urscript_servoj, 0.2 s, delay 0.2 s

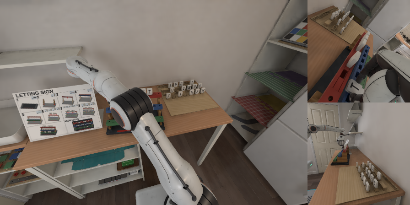R joints -32 41 56 -80 138 74, 625 228 166, -3 1 -100, -14 -99 -1, 17, tips 21 40 176, 22 92 178, 10 64 89, -14 60 80, -31 59 72. Torso joints 463. Base. Camera 24 138 677, 73 -18 -66, -23 -97 0
servoj([-0.5625, 0.7089, 0.9741, -1.4009, 2.4171, 1.2938])
rq_move(223)
set_thumb([0.021, 0.040, 0.176])
set_index([0.022, 0.092, 0.178])
set_middle([0.010, 0.064, 0.089])
set_ring([-0.014, 0.060, 0.080])
set_little([-0.031, 0.059, 0.072])
set_torso([0.463])
set_base([0.000, 0.000, 0.0000])

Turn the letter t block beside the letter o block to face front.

servoj([-0.5775, 0.6617, 1.0134, -1.4195, 2.4486, 1.2796])
rq_move(252)
set_thumb([0.022, 0.047, 0.175])
set_index([0.022, 0.086, 0.176])
set_middle([0.010, 0.063, 0.090])
set_ring([-0.015, 0.061, 0.079])
